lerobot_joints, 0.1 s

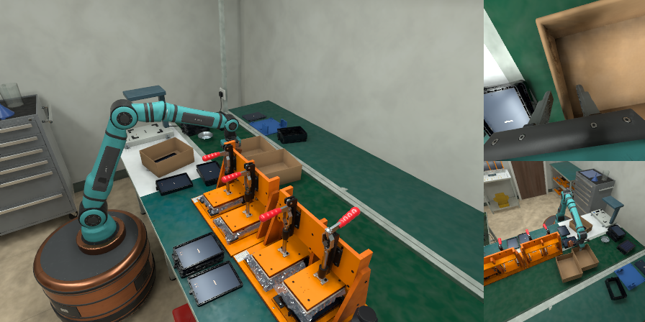R joints 9 22 87 0 70 87, 856 -127 54, 0 0 -100, 99 -10 0, 45. Base. Camera 168 -1445 967, 42 73 -54, 86 -51 -1
{"j1.pos": 9.1, "j2.pos": 22.5, "j3.pos": 86.9, "j4.pos": 0.0, "j5.pos": 70.2, "j6.pos": 86.9, "grip.pos": 41, "forward.pos": 0.0, "left.pos": 0.0, "turn_left.pos": 0.0}

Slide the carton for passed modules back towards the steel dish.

{"j1.pos": 9.1, "j2.pos": 22.5, "j3.pos": 86.9, "j4.pos": 0.0, "j5.pos": 70.3, "j6.pos": 86.8, "grip.pos": 5, "forward.pos": 0.0, "left.pos": 0.0, "turn_left.pos": 0.0}
